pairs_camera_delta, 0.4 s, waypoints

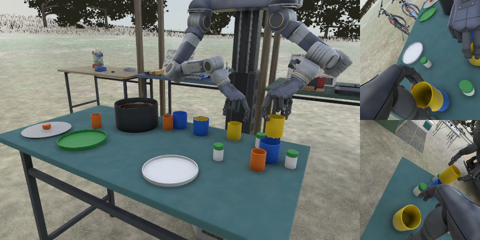R 236 -20 1055, 0 94 33, 72 23 -65, 88, tips 15 -5 124, 24 98 125, 6 99 125, -10 40 66, -21 40 59. L 336 -13 858, 0 94 33, 99 -4 13, 53, tips 15 -13 124, 24 -81 125, 6 -81 125, -10 -41 57, -21 -40 53. Base. Camera 426, 0 -95 -32

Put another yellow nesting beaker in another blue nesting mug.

R: position x=+2 y=+0 z=+0 rotation rx=-0.2 ry=+0.2 rz=-0.2 grip=+1 thumb thumb_x=+0 thumb_y=-1 thumb_z=+0 index index_x=+0 index_y=+0 index_z=+0 middle middle_x=+0 middle_y=+0 middle_z=+0 ring ring_x=+0 ring_y=+0 ring_z=+0 little little_x=+0 little_y=+0 little_z=+0 | L: position x=-15 y=+10 z=-12 rotation rx=-0.3 ry=-0.2 rz=+0.0 grip=-15 thumb thumb_x=+1 thumb_y=-18 thumb_z=-2 index index_x=-1 index_y=+10 index_z=-1 middle middle_x=+0 middle_y=+9 middle_z=-2 ring ring_x=+0 ring_y=-1 ring_z=-1 little little_x=+0 little_y=+0 little_z=-1 | base forward=+0 left=+0 turn_left=+0.0
